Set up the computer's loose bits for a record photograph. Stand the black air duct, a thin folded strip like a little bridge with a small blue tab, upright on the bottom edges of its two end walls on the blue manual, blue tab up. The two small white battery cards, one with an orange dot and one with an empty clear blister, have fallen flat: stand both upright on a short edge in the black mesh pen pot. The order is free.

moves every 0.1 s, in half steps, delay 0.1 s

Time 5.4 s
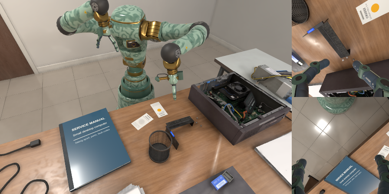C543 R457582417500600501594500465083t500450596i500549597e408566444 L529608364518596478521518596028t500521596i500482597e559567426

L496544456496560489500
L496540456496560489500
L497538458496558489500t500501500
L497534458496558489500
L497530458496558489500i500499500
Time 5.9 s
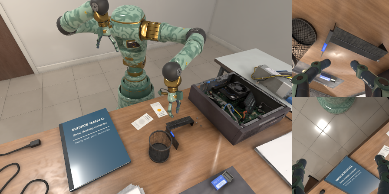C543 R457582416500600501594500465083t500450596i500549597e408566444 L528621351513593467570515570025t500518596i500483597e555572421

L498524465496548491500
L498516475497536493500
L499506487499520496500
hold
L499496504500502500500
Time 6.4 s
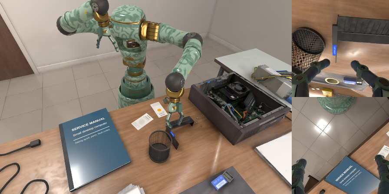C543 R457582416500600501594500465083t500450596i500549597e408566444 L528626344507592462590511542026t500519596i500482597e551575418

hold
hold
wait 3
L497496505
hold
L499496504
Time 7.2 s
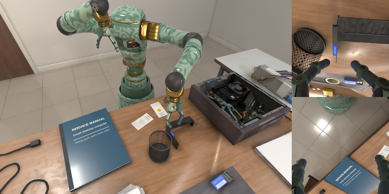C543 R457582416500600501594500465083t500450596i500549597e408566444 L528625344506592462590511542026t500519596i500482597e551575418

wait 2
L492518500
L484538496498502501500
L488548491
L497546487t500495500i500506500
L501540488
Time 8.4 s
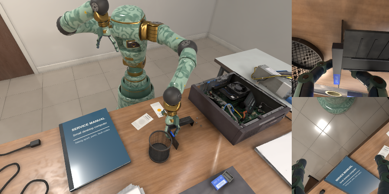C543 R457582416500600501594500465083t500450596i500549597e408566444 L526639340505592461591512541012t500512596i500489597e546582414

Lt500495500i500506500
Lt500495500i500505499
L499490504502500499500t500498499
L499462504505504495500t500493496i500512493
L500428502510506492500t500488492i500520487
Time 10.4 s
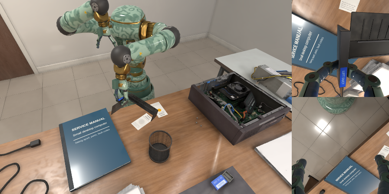C543 R457582416500600501594500465083t500450596i500549597e408566444 L474604353490597476578493438000t500505596i500497596e523566409

L396504531500556500500
L403524528500552500500
L414550527498548500500
L435574522498538501500e445542497
L455590516500526502500e457550498
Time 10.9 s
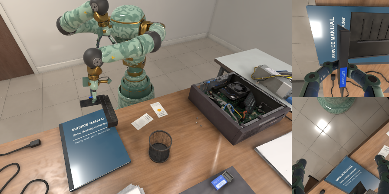C543 R457582417500600501594500465083t500450596i500549597e408566444 L446610361480597484539493408000t500505596i500497596e504571408

L471584512500518500500e467548502
L479566510500514500500
L490534506
L499510504
hold
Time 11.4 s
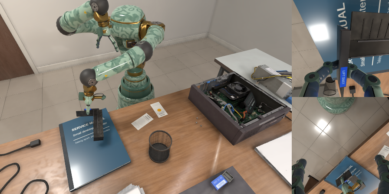C543 R457582417500600501594500465083t500450596i500549597e408566444 L438629363476596488523493403000t500505596i500497596e497581408

hold
hold
Lt500484490i500519488
hold
L503496503
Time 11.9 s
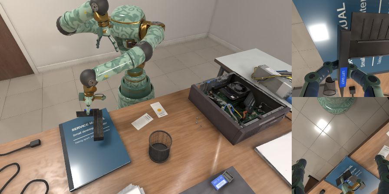C543 R457582417500600501594500465083t500450596i500549597e408566444 L438630363476596488523493403000t500505596i500497596e497581408

hold
hold
hold
L503506505500506490500
L505512505501510480500
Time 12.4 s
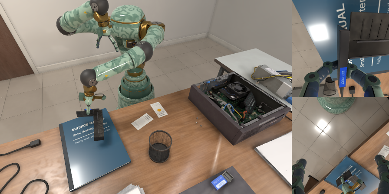C543 R457582417500600501594500465083t500450596i500549597e408566444 L438629363476596488523493403000t500505596i500497596e497581408

L505514505502512476500
L504514507501510478500
L504518507502506484500
L505518505500504490500
L505510505
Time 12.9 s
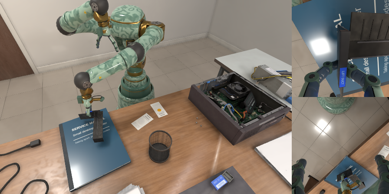C543 R457582417500600501594500465083t500450596i500549597e408566444 L439634363494599491513491401000t500505596i500497596e487584412

hold
L503498505500500500500
hold
hold
hold
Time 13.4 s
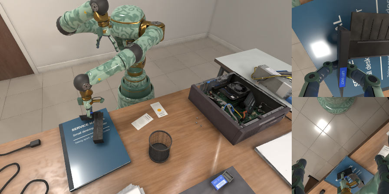C543 R457582417500600501594500465083t500450596i500549597e408566444 L439635364496599491511491401000t500505596i500497596e486585412

hold
hold
L505498505
hold
L503498505
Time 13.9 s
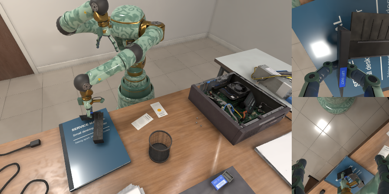C543 R457582417500600501594500465083t500450596i500549597e408566444 L439636364496599491512491401000t500505596i500497596e486585412

hold
hold
Lt500486491i500516491
Lt500499500i500502500
Lt500521505i500478505
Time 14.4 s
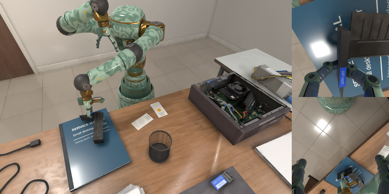C543 R457582417500600501594500465083t500450596i500549597e408566444 L439636364496599491512491401000t500505596i500497596e486585412

Lt500538503i500465503
Lt500536500i500461500
Lt500525496i500470496
hold
Lt500506498
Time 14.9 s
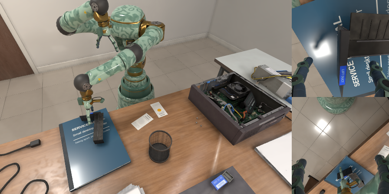C543 R457582417500600501594500465083t500450596i500549597e408566444 L439636364496599491512491401079t500546598i500456599e486585412

hold
L506480508t500493499i500509497
L512450511t500488496i500511496
L530438513504490499500t500489494i500511494
L556450515511470496500t500490491i500507493
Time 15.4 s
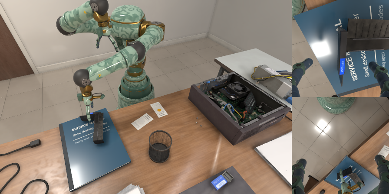C543 R457582417500600501594500465083t500450596i500549597e408566444 L441629365496600491512492401067t500540595i500462595e489582411

L574472515515454495500t500495494e561476484
L583492513518446494500t500496495i500504495e562484488
L586504512520444492500t500498501i500503500
L587510512521444490500t500494501i500510499
L587512512521442490500t500499499i500500499
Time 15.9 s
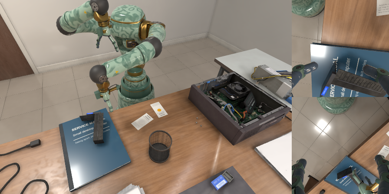C543 R457582417500600501594500465083t500450596i500549597e408566444 L462625368502600507555505417051t500531588i500469589e507576407

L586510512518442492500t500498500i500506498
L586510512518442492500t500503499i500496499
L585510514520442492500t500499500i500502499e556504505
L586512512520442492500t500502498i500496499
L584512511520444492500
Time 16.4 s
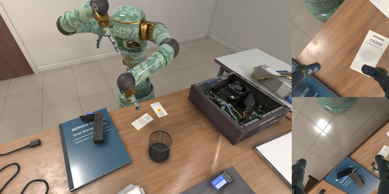C543 R457582416500600501594500465083t500450596i500549597e408566444 L485628371500596526591511460046t500530587i500473587e525577407

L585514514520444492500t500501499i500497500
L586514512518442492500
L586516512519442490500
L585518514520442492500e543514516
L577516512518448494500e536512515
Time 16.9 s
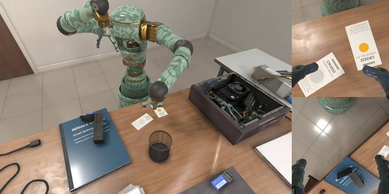C543 R457582416500600501594500465083t500450596i500549597e408567444 L509633374488590541599506515050t500531586i500470587e541581411

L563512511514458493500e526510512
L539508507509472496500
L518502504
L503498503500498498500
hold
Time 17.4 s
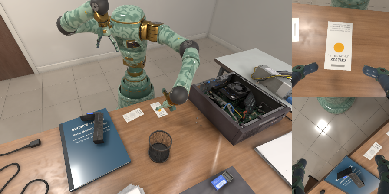C543 R457582416500600501594500465083t500450596i500549597e408566444 L521636375479587545591500542050t500531586i500470587e548583415

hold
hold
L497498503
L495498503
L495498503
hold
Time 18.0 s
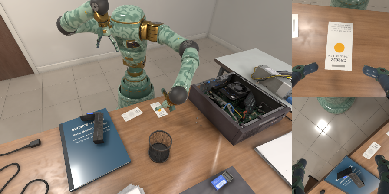C543 R457582416500600501594500465083t500450596i500549597e408566444 L520636375479587545591500542050t500531586i500470587e548583415

hold
L498522501
L498544500
L500544498
L500532500
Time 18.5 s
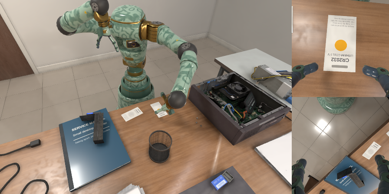C543 R457582416500600501594500465083t500450596i500549597e408566444 L520642375480587545591500542050t500531586i500470587e546585414

L499524504
L499520504
L499512504
L499504504500500500500
Lt500495499i500505499
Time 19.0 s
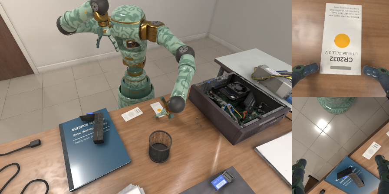C543 R457582417500600500594500465083t500450596i500549597e408566444 L520647374479587545591500542050t500531586i500470586e545589413

hold
hold
Lt500494500i500505500
Lt500498500i500502500
Lt500495499i500507499
Li500508498
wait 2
L500484500499500498500
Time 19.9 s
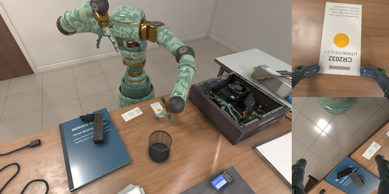C543 R457582416500600501594500465083t500450596i500549597e408566444 L520647374479587545591501541044t500527584i500472585e545589413

L499464496495500497500
L496442483481500492500
R497498503498500500500 L493424468467500484500e503448503
L494414457458500480500
L493410451454500479500
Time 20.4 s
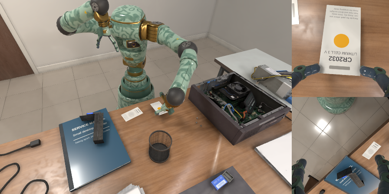C543 R457582416500600500594500465083t500450596i500549597e408566444 L519636369485593533591500541044t500527585i500473585e546582414

L492408449452500478500
L490410448452500478500
L491416442450500478500
L490422436448500477500e468462495
L488434427446500475500e457468490
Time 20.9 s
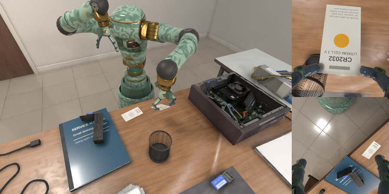C543 R457582416500600500594500465083t500450596i500549597e408567444 L518613353506599488591500541044t500527585i500473585e545569415

L488446419444500475500
L488460413444500475500
L488472411446500477500
L488482421453500481500
L491490440465500484500
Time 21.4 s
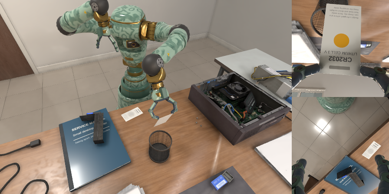C543 R457582416500600500594500465083t500450596i500549597e408567444 L515599329527577442591500542044t500527585i500473585e532565411

L495494470480500491500
hold
hold
hold
hold
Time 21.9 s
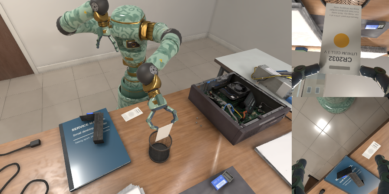C543 R457582416500600500594500465083t500450596i500549597e408566444 L514598320532564430591500542044t500527585i500473585e526568409

hold
hold
L501500506
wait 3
L499524504
L499552504501500502500
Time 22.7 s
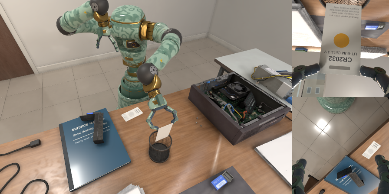C543 R457582416500600500594500465083t500450596i500549597e408566444 L515598321532564430591500542044t500527585i500473585e526568409

L499568504
L499572506
L499562506
L499548504
L499534504
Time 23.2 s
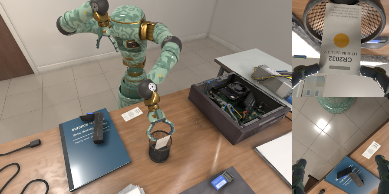C543 R457582416500600500594500465083t500450596i500549597e408566444 L514616321531565431591501542044t500527585i500473585e527576408

L499524506t500496499i500506499
L499512506t500499500i500502500
L501504504t500501500i500499501
Lt500503500i500497502
hold
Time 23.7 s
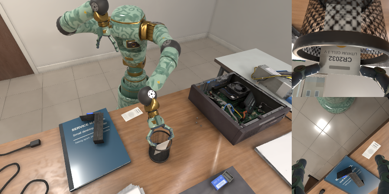C543 R457582416500600500594500465083t500450596i500549597e408566444 L514622321531565431591501542044t500527585i500472585e526579407

Lt500503501i500499501
Lt500501501
hold
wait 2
L491470522503494505500t500501500i500499500
L485448540505486514500
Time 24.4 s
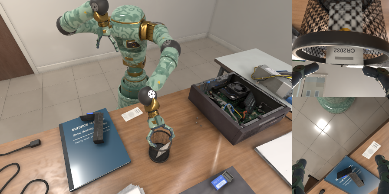C543 R457582416500600500594500465083t500450596i500549597e408566444 L514622321531565431591501542049t500531586i500470587e527579407

L481460553506474526500
L478480559510464537500
L476490560513458542500
L477492562514458544500e517486508
L479492563514458544500
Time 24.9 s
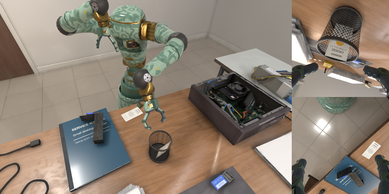C543 R457582416500600500594500465083t500450596i500549597e408566444 L508614335527580446570521568051t500532586i500470587e533572410

L479494561512458544500
L478496560512460544500
L478498560512460544500
R499498504 L478506560513458542500
L479514561515458542500
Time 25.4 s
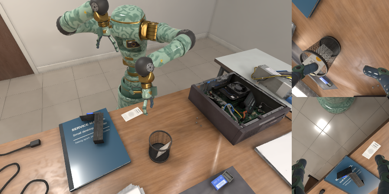C543 R457582416500600500594500465083t500450596i500549597e408566444 L502614352508593464527533591051t500532586i500470587e541571413

L479522561514458544500e535510516
L479528561512458544500e541518520
L479536563512458544500e541528520
L479546561512458544500e538526521
L478554560512458544500e537528519
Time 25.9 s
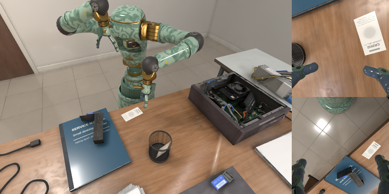C543 R457582416500600500594500465083t500450596i500549597e408566444 L496622368480594474477522595051t500532586i500470587e553575419

L478558560513460542500e532532522
L482554551512466536500e525532518
L486542540508474527500
L493522523505486515500
L498506510
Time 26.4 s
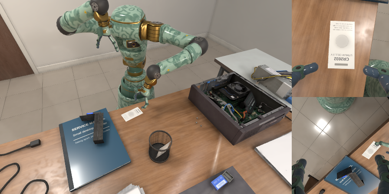C543 R457582416500600500594500465083t500450596i500549597e408566444 L491636381459587473446500584051t500532586i500470587e561583424

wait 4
L498496500
hold
hold
hold
L500522502
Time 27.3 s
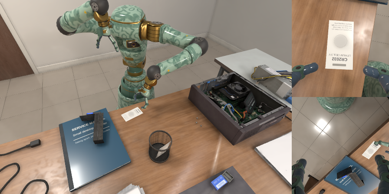C543 R457582416500600500594500465083t500450596i500549597e408566444 L491636381458587473445499584051t500532586i500470587e561584425

L501542502498498500500
L501542502
L500532502
L500524502
L499518504
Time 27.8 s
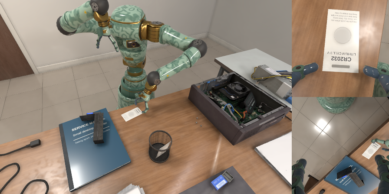C543 R457582416500600500594500465083t500450596i500549597e408566444 L491645381458587472445500583051t500532586i500470587e560586424

L499510504
hold
hold
Lt500495499i500505498
hold
hold
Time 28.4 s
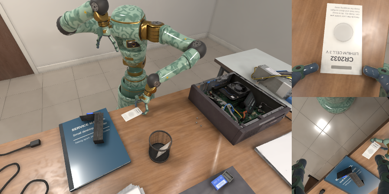C543 R457582416500600500594500465083t500450596i500549597e408567444 L491647381459586472445501583049t500531585i500471586e560587423

Lt500493500i500505500
Lt500497500i500503500
L500500502t500494499i500508498
Li500509498
Li500508498
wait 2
L500482498499502498500
L502462492498508491500
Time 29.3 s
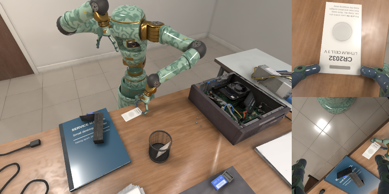C543 R457582416500600500594500465083t500450596i500549597e408567444 L491647381459587472445500583044t500528585i500473585e560587423

L507444479492520480500
L512434466489532467500e474464479
L514428456487540458500
L515424452486542454500
L515424452486542454500
